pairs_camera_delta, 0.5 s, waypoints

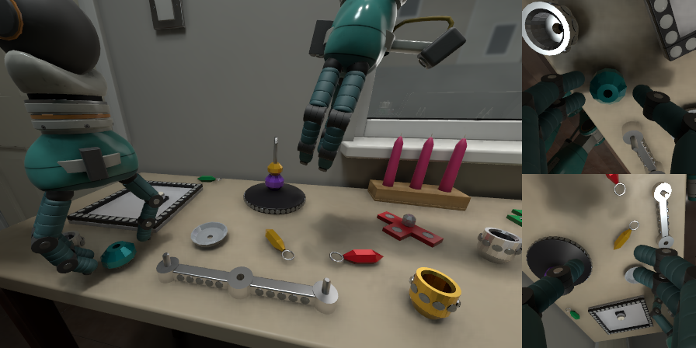R 79 -32 236, -18 89 41, -44 30 -85, 47, tips 0 -33 145, 12 31 146, -12 31 146. L -193 92 242, 0 94 34, 65 -25 71, 45, tips 0 32 146, 12 -31 147, -12 -31 147. Base. Head 10 20. Camera 202, 0 -94 -34

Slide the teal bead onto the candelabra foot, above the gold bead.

R: position x=+0 y=+0 z=+0 grip=-1 thumb thumb_x=+0 thumb_y=+0 thumb_z=+1 index index_x=+0 index_y=+0 index_z=+0 middle middle_x=+0 middle_y=+0 middle_z=+0 | L: position x=+0 y=+11 z=+5 rotation rx=+0.2 ry=+0.1 rz=+0.0 grip=-19 thumb thumb_x=+0 thumb_y=-10 thumb_z=+0 index index_x=+0 index_y=+9 index_z=+0 middle middle_x=+0 middle_y=+10 middle_z=+0 | base forward=+0 left=+0 turn_left=+0.0
